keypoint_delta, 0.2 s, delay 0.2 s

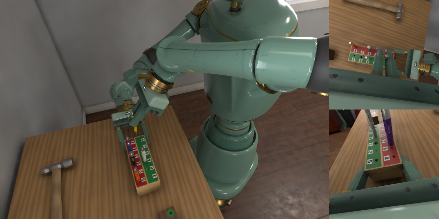R -120 587 436, 30 39 -87, -95 0 -32, 70. L -101 424 395, -55 81 -18, -32 0 95, 7. Camera 620, -3 70 71, 100 4 0

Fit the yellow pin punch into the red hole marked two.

R500500500491499497510499503 L495502429502499493497499506
